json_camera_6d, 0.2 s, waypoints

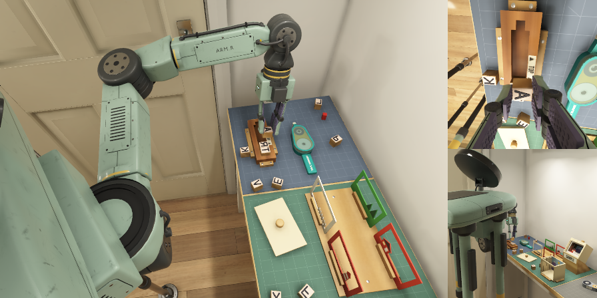R 124 -64 720, -2 77 63, 99 -9 14, 25. Camera 635, -6 -59 -80
{"arm": {"position": [0.124, -0.064, 0.720], "rotation": [-0.165, -0.627, 0.761, 0.986, -0.087, 0.142], "gripper": 0.025}}

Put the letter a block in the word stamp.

{"arm": {"position": [0.116, -0.057, 0.738], "rotation": [-0.135, -0.638, 0.758, 0.990, -0.053, 0.131], "gripper": 0.016}}
